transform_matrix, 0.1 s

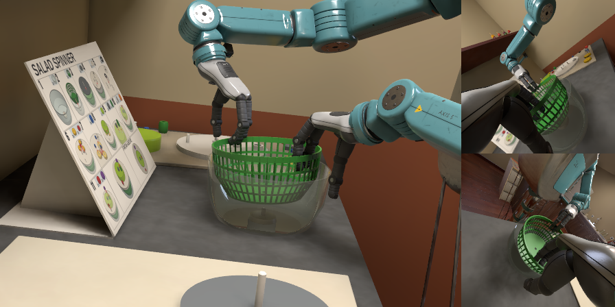R 395 -423 136, 2 -2 -100, -36 93 -3, 38, tips 15 20 125, 20 73 126, 4 73 125. L 318 -226 130, 14 -39 -91, -30 86 -41, 65, tips 6 20 119, 21 -62 127, 2 -58 128. Base. Camera 840 680 402, -37 -90 -25, -93 35 11
right matrix: -0.934 -0.357 0.017 0.395 -0.357 0.934 -0.021 -0.423 -0.009 -0.026 -1.000 0.136; gripper: 0.038; thumb: 0.015 0.020 0.125; index: 0.020 0.073 0.126; middle: 0.004 0.073 0.125
left matrix: -0.942 -0.304 0.141 0.318 -0.335 0.859 -0.387 -0.226 -0.004 -0.412 -0.911 0.130; gripper: 0.065; thumb: 0.006 0.020 0.119; index: 0.021 -0.062 0.127; middle: 0.002 -0.058 0.128
base: 0.000 0.000 0.000

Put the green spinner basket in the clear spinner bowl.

right matrix: -0.934 -0.356 0.035 0.394 -0.357 0.933 -0.053 -0.424 -0.014 -0.062 -0.998 0.129; gripper: 0.023; thumb: 0.015 0.019 0.124; index: 0.021 0.069 0.125; middle: 0.004 0.068 0.124
left matrix: -0.942 -0.299 0.152 0.315 -0.336 0.848 -0.410 -0.224 -0.006 -0.437 -0.900 0.115; gripper: 0.061; thumb: 0.006 0.020 0.118; index: 0.021 -0.059 0.127; middle: 0.002 -0.053 0.126
